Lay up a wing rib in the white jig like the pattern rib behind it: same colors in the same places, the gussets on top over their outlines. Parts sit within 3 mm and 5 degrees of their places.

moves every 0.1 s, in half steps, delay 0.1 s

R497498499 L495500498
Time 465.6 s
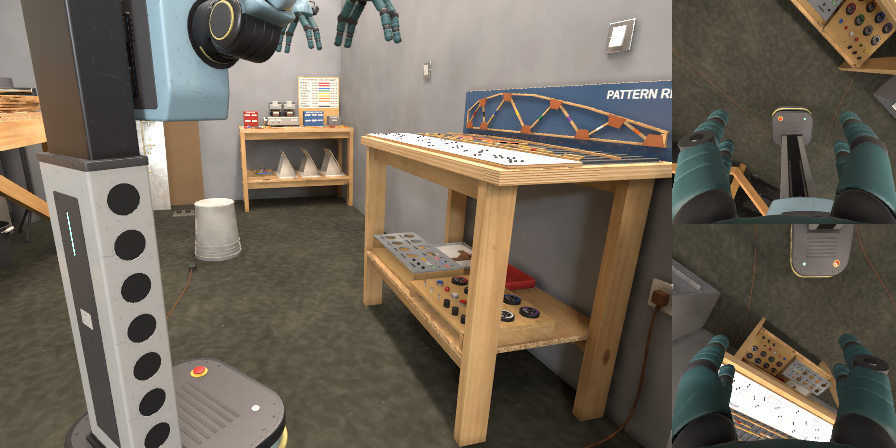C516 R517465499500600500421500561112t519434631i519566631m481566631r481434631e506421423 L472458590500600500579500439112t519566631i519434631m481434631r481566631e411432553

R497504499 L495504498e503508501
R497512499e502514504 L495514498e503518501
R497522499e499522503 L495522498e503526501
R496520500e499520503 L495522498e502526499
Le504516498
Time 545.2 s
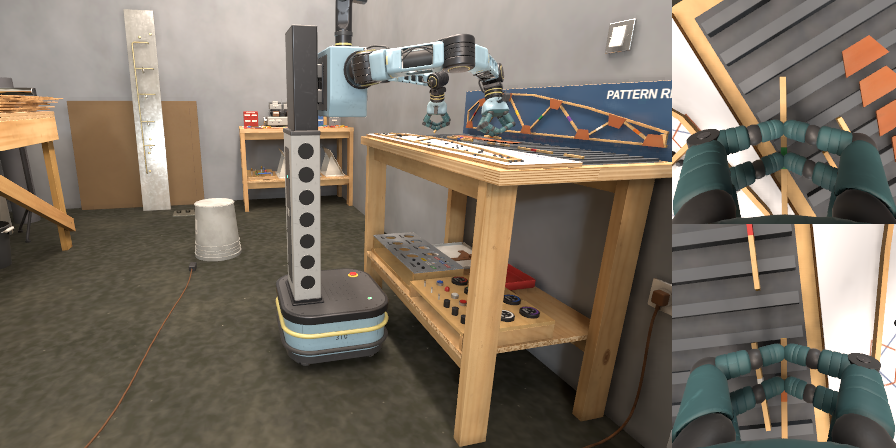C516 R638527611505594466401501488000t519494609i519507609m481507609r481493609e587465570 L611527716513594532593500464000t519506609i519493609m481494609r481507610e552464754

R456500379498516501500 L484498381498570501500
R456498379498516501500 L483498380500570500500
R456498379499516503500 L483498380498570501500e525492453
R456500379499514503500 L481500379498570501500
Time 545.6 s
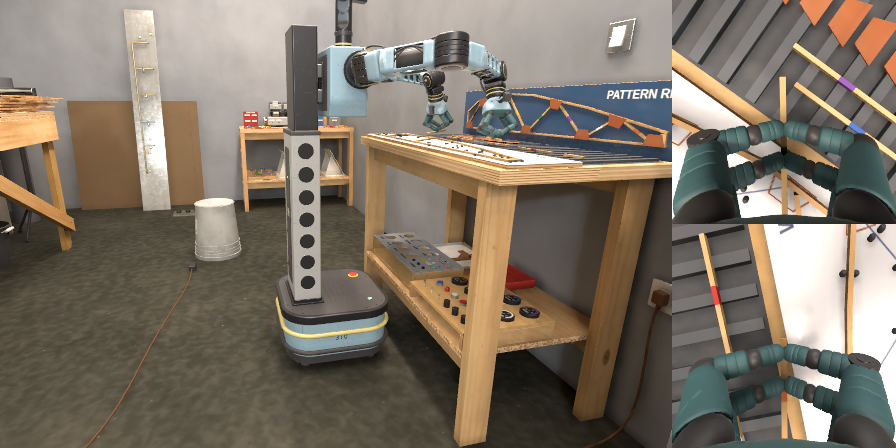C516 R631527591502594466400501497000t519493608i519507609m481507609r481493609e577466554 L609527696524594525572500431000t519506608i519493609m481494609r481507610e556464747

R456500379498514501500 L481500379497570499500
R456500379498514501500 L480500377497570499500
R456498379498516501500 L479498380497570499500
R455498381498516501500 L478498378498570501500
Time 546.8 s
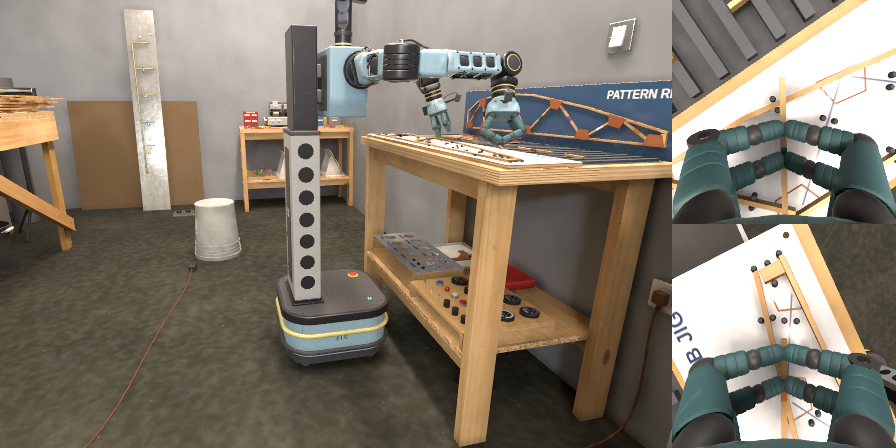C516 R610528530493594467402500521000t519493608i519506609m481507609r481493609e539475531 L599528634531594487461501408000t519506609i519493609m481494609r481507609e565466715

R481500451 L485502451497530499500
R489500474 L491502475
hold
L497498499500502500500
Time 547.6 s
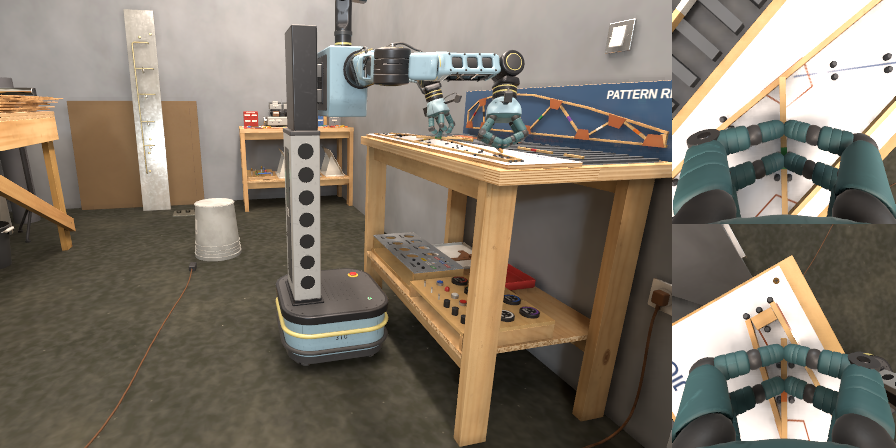C516 R606529520491594467403500526000t519493609i519507609m481507609r481493609e535477530 L597528623528594480442500419000t519506609i519493609m481494609r481507610e565468708

hold
Lt500499499
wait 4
R497496504 L497498504
hold
R497496504 Lr500498498
hold
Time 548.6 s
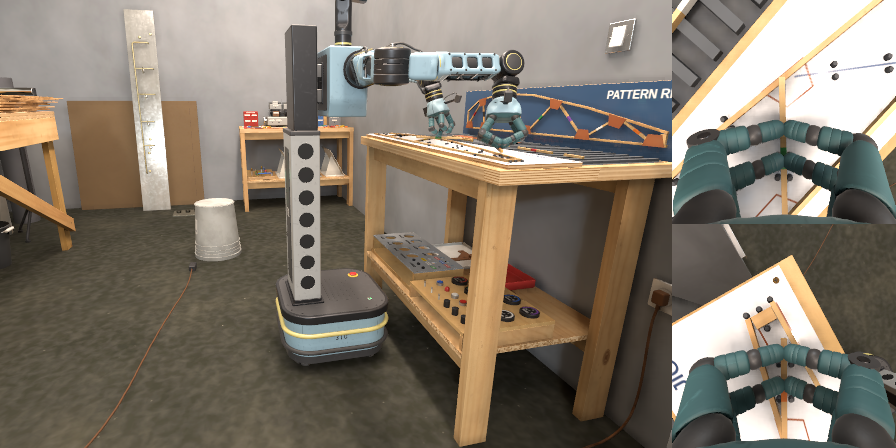C516 R606528520491594467403500526000t519493609i519507609m481507609r481493609e535477530 L597528623528594480442500418000t519506608i519493609m481493609r481506609e565468708

hold
Lt500500499
hold
hold
Lt500499500i500501499
hold
hold
hold
hold
Li500502499
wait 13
Lt500498499
hold
hold
hold
R496506505502500499500 L498508501500504500500
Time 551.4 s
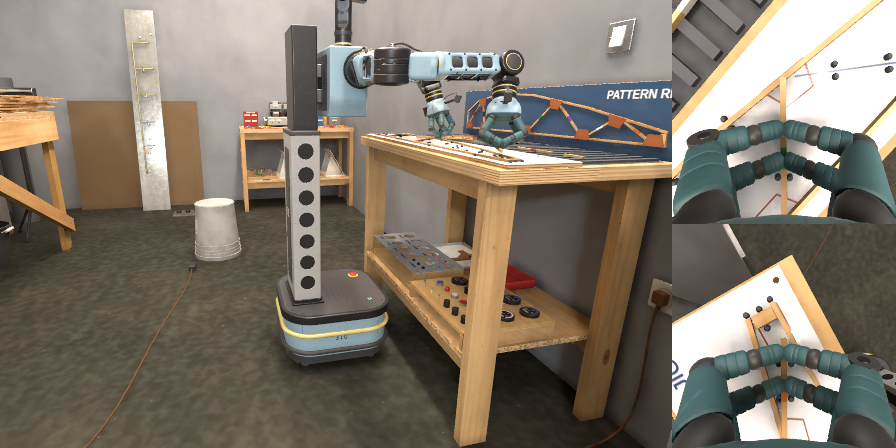C516 R606528520491594467403500526000t519493609i519507609m481507609r481493609e535477530 L597528623528594480442500418000t519506608i519493609m481493609r481507609e565468709

R497514506504502498500 L498516501501506502500t500499499
R497518506 L497520499
R497518504 L497518499
R496512502 L496514502
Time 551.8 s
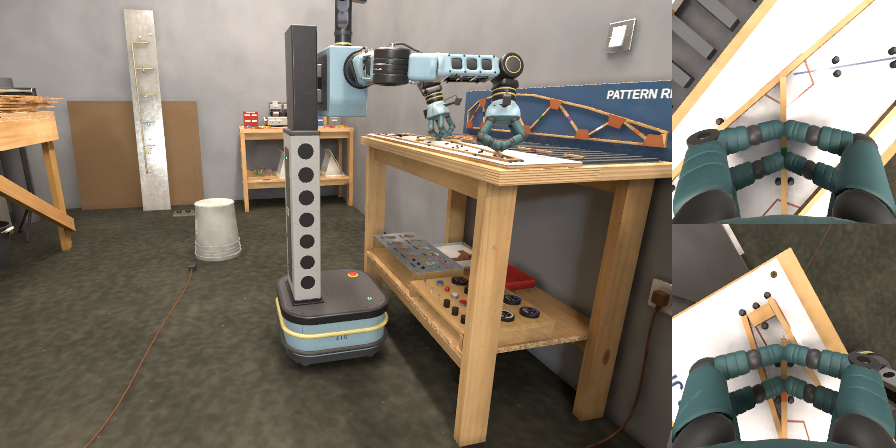C516 R606531521492594468404500526000t519493609i519507609m481507609r481493609e534477530 L597531623527594480440500420000t519506608i519493609m481493609r481507609e565469708

R497506499500500500500
R495502496 L494504506
R494500494 L492502506
R495502496
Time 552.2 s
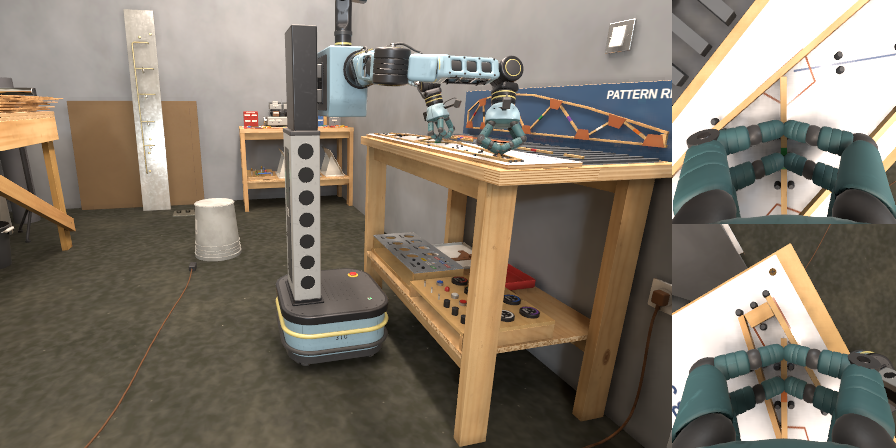C516 R606532520492594468404500526000t519493609i519507609m481507609r481493609e534477530 L596532623527594480440500420000t519506608i519493609m481493609r481507609e565470708

R497502499 L495502503r500497498
R499502503 L498502501t500500499
R498502505 L500502500
Li500501499
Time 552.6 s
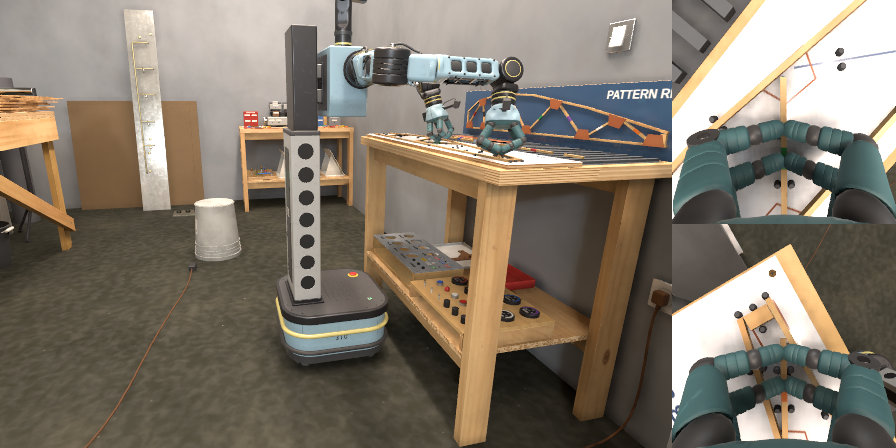C516 R606533520491594468404500526000t519493609i519507609m481507609r481493609e534477530 L596533623527594480440500420000t519506608i519493609m481493609r481507609e565470709

L500500500t500499500
Li500501499
Lm500503498
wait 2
R498498501i500499499m500498498r500502498 Lm500502498
R498496501t500498500i500502500m500501499r500499499 L498496501t500502500i500498500m500499499r500501499
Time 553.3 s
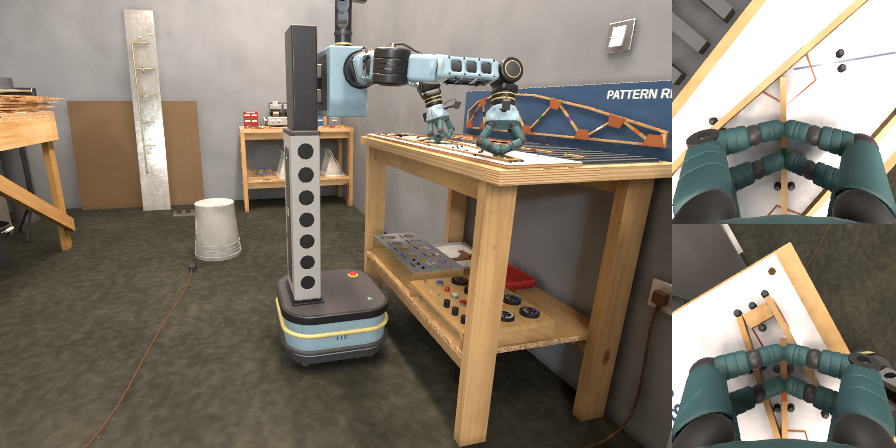C516 R606533520492594468404500526000t519493609i519507609m481507609r481493609e534477530 L596533623526594480440500420000t519506609i519493609m481493609r481507609e565470708

R498490501t500495500i500505500m500504499r500496499 L498492501t500505500i500495500m500496500r500504500
R499482503t500494500i500505500m500505500r500495500 L499484503t500506500m500495500r500505500
R503474514500498500500 L504476512500496500500
R509470529500496500500t500499500 L513472525500492500500t500501500
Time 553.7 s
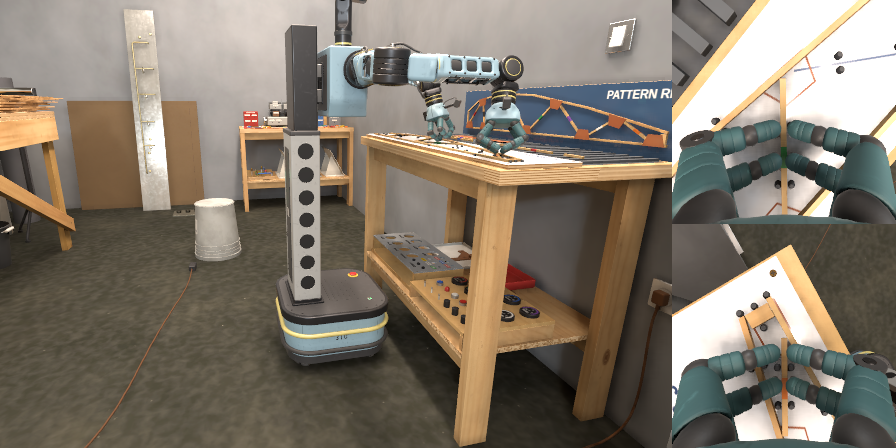C516 R606531520492594468404500526006t519489609i519511609m481510609r481490609e534477530 L596531623527594480440500420006t519511609i519489609m481490609r481510609e565469708

R519474558500490500500 L533474548499486498500
R532480585500486500500 L551480570499480498500
R545488614500482500500 L571488594498472496500
R554492635500480500500 L582494611498466496500
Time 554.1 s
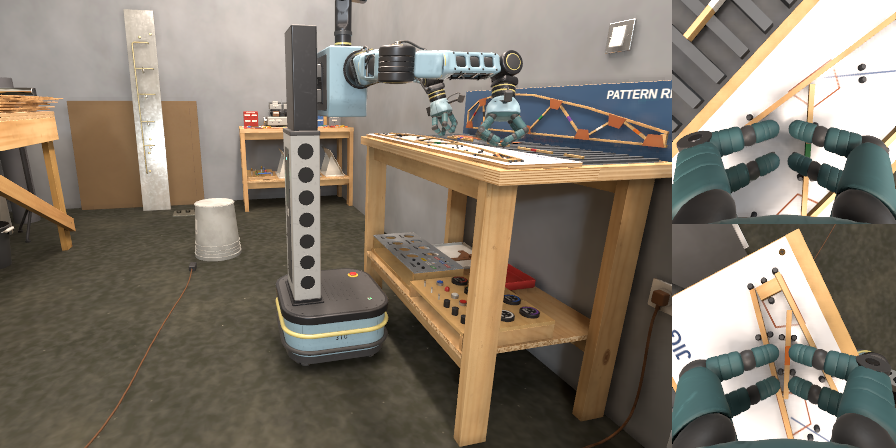C516 R611527533494594467402500519007t519488609i519512609m481512609r481488609e540475531 L604527633529594483449500414007t519512609i519488609m481488609r481512609e565467716

R557496644500478500500 L586498619498462496500
R557498649500478500500 L587498621498462496500
R557498649500478500500 L587498621500462496500
R556498651500478500500e605472562 L587498621500462496500
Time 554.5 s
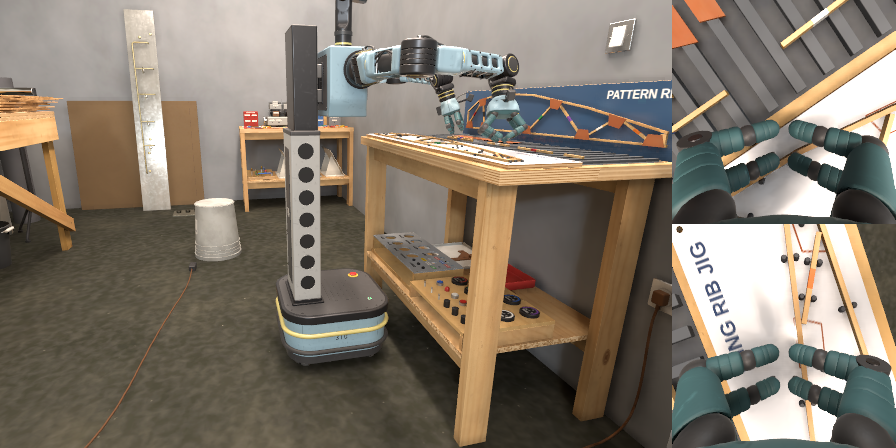C516 R620527553497594466400500509007t519488609i519512609m481512609r481488609e552472535 L617527651533593487466499406007t519512609i519488609m481488609r481512609e565467725

R558498651502476499500e604470571 L588498623499462494500
R558498651502476499500e601470582 L588498623499462494500
R558498651502476499500 L588498623501462493500
R558498651502478499500 L587498624502460495500
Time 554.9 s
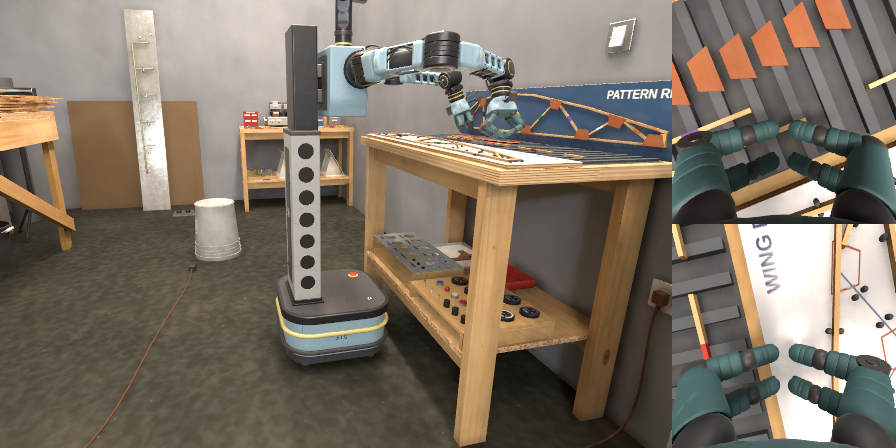C516 R630527578501594466400500495007t519488609i519512609m481512609r481488609e569467546 L633527671538592494487499401007t519512609i519488609m481488609r481512609e563468732

R558502651502476499500 L586500622502462495500
R557504649502476499500 L585504620502462495500
R552506640502478499500 L578506612502464495500
R546506625501482497500 L567506600502468495500
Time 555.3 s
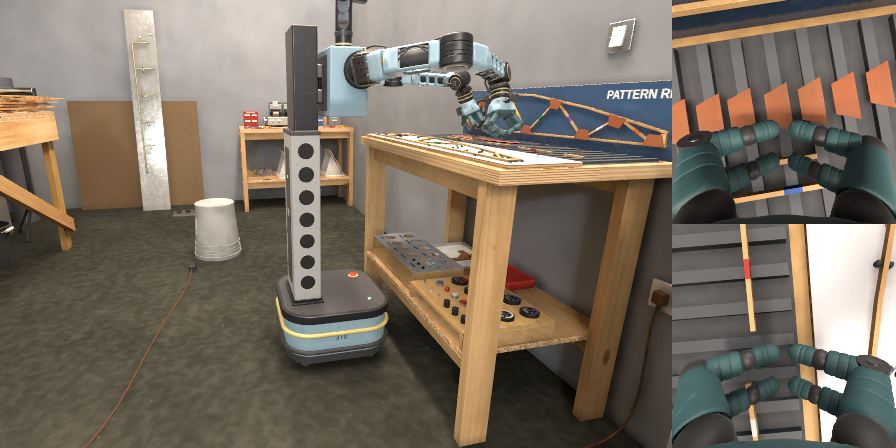C516 R640528603505594466402499482007t519488609i519512609m481512609r481488609e583465564 L648528691540592503509499400007t519512609i519488609m481488609r481512609e563469733

R535506595501486497500 L549506576502476495500
R523504565501490497500 L532504551502484495500
R513502536 L516502526
L506500511501496497500
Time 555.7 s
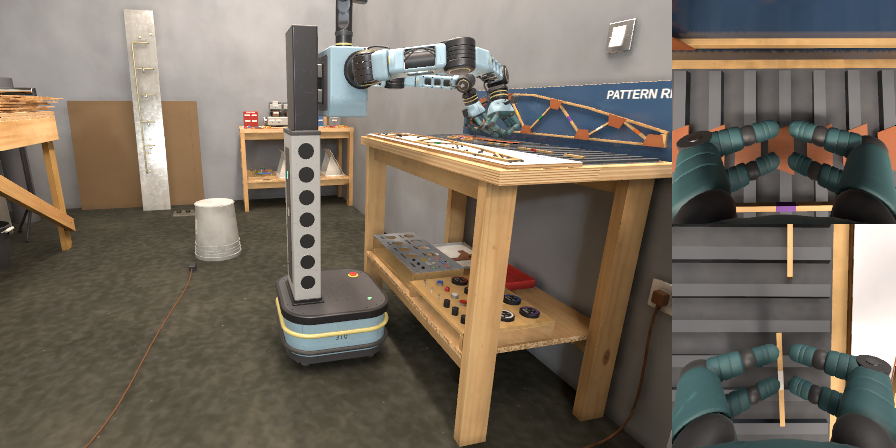C516 R646529618508594467403499475007t519488609i519512609m481512609r481488609e590466579 L656529704541591509523499403007t519512609i519488609m481488609r481512609e564472730

hold
hold
hold
hold
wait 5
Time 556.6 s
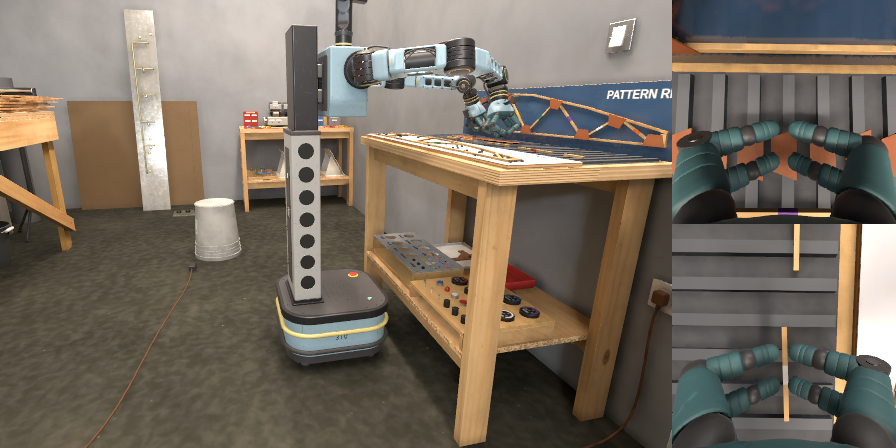C516 R647529619509594467403500474007t519488609i519512609m481512609r481488609e591466581 L657529704541590510524500403007t519512609i519488609m481488609r481512609e564472730

L496498500
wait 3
R496504500500498500500 L496506500t500511500i500490500m500490500r500510500
R496512500 L496514500501500502500
R496516500500496500500 L496520500t500509500r500509500
R497516499 L496520500i500496500
R497514499 L496518500
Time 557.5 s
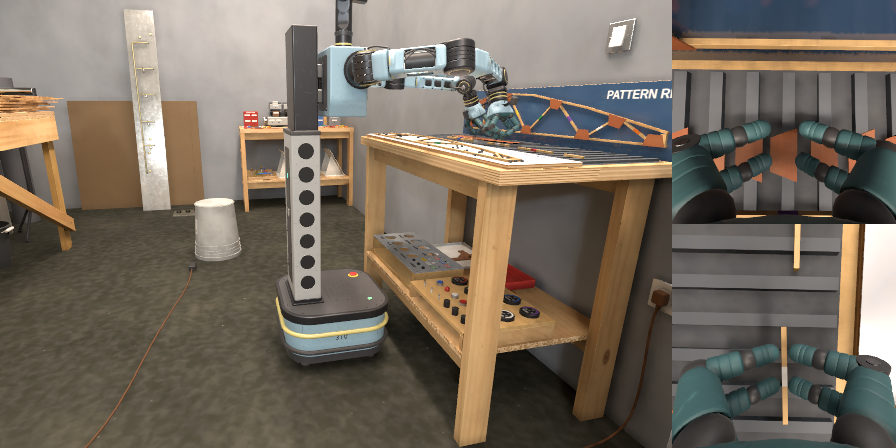C516 R647531619509594467404500473007t519488609i519512609m481512609r481488609e591467581 L657531704541591510524500403026t519521609i519480609m481480609r481520609e564473729

R496512500 L496516500
R496510500 L496512500
L496508500
R498504501
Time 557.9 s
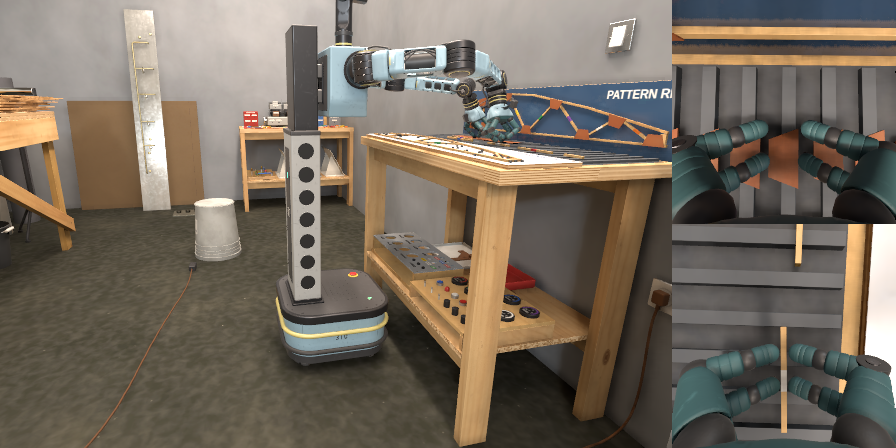C516 R646533619509594467404500472007t519488609i519512609m481512609r481488609e591468581 L657534704541591510524500403028t519522609i519478609m481478609r481522609e564474729

hold
hold
hold
hold
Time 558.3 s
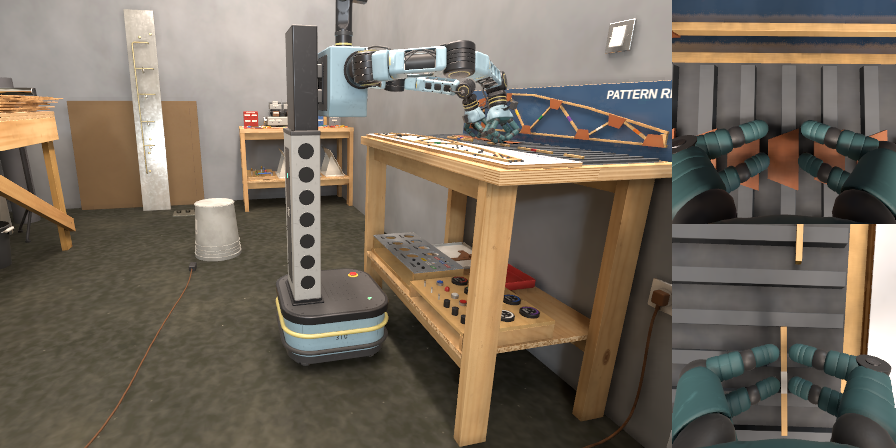C516 R647534619509594467404500472007t519488609i519512609m481512609r481488609e591468581 L657535704541591510524500403028t519522609i519478609m481478609r481522609e564475729

Rt500505500i500495500m500495500r500505500 Lt500494500i500505500m500505500r500495500
R497500499 L498500501t500490500
Rm500495500r500505500 Lt500495500m500505500r500495500
R497502499t500504500i500495500m500495500r500505500 L496498500t500495500i500505500m500505500r500495500
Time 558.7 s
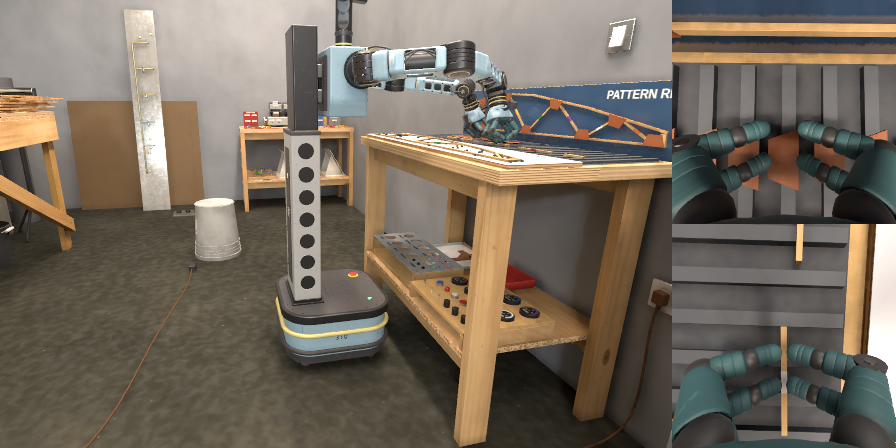C516 R647534619509594467404500472001t519492609i519509609m481509609r481491609e591468581 L657535704541591510524500403020t519518609i519481609m481481609r481519609e564475729

R498500501t500501500i500498499m500498499r500502499 L496498500i500505500m500499500r500499500
Rt500503498i500496497m500496497r500504497 L496496502t500499499i500501499m500502498r500498498
R498498501t500501499i500498498m500497498r500503498 L498490501t500499499i500502498m500505497r500495497
R498496501t500502499i500497498 L496480500t500497497i500503496m500508495r500493495
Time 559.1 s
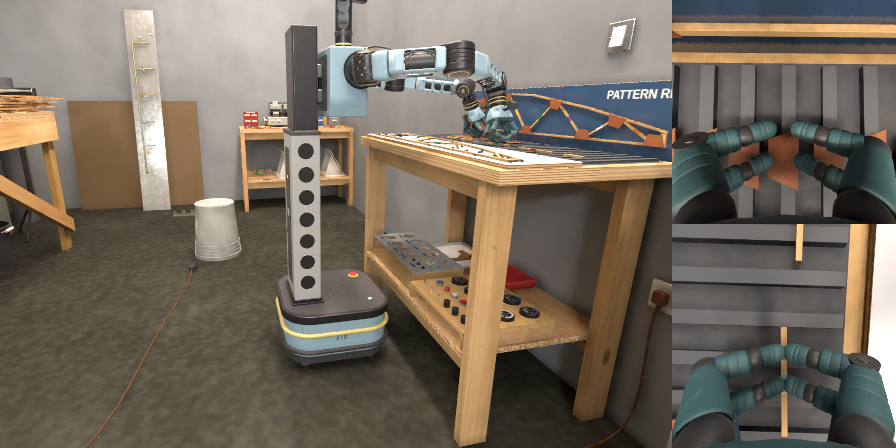C516 R647534619509594467404500472000t519494609i519507609m481507609r481493609e591468581 L657534704541591510524500403011t519513609i519486609m481481609r481518610e564475729

R496488500 L489468492500504500500t500497498i500504497
R495480498 L476460481500512500500
R491472491499498498500 L454464461500526500500
R485466481500496500500 L433472443500538500500
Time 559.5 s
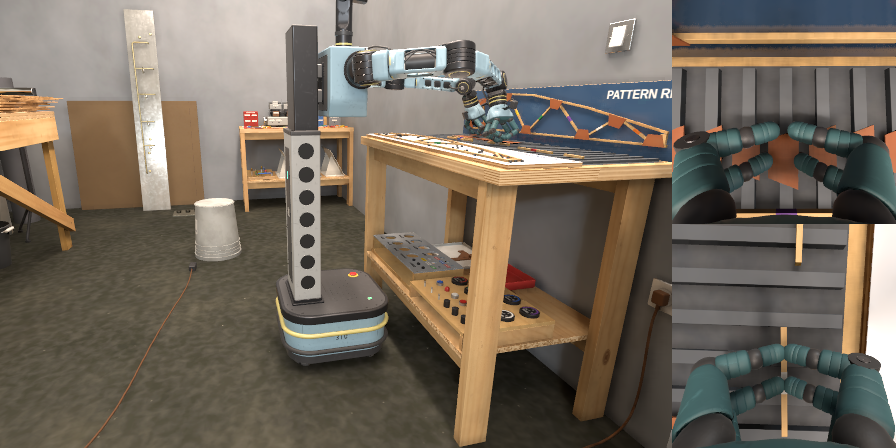C516 R646533619509594467404500472000t519494609i519507609m481507609r481493609e591467580 L656530703541591509521500402006t519511606i519489605m481481609r481518609e563472730

R471470459500490500500 L411484423500552500500
R457476437500486500500t500501499i500498499 L395490409498560501500
R445486414500482500500 L385496400498566501500
R435494399500478500500e441492393 L381498396499568503500
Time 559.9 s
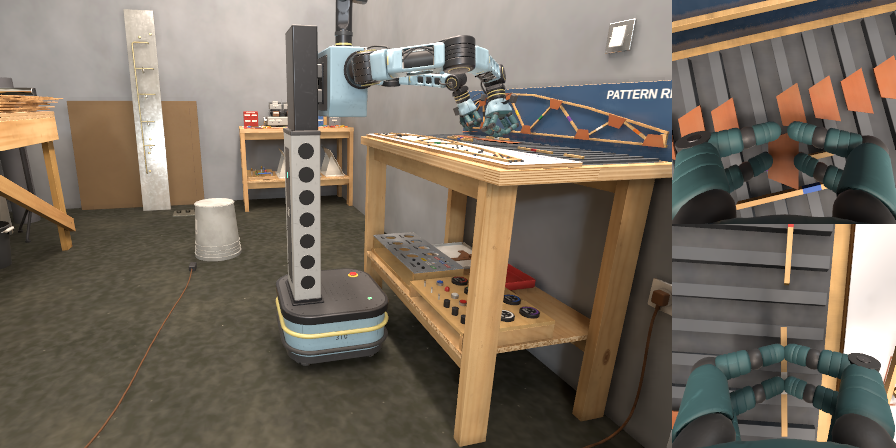C516 R643528613511594468405500468000t519494609i519507609m481507609r481493609e588465572 L643527691543590499496501400005t519510606i519489605m481481609r481518609e560469740

R429498393500476500500 L379500397499570503500
R427500389499476503500t500501499 L377500398499570503500
R425500390499476503500 L377500398499570503500e497500506
R427500389499476503500 L377500398499570503500e503498494
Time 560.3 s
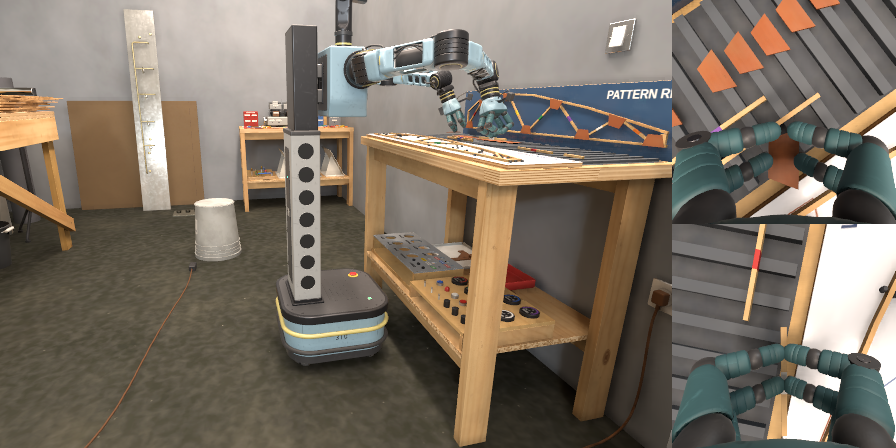C516 R632527596516594470410501456000t519494609i519507609m481507609r481493609e576465553 L624526674539591483458501409005t519510606i519490605m481482609r481517609e558468745

R427500389498476501500 L376500399499570503500
R427500389498476501500i500499498 L374500400498570501500
R426502392498476501500 L372502401498570501500
R427502394498476501500t500500499 L374502404499568503500r500493496
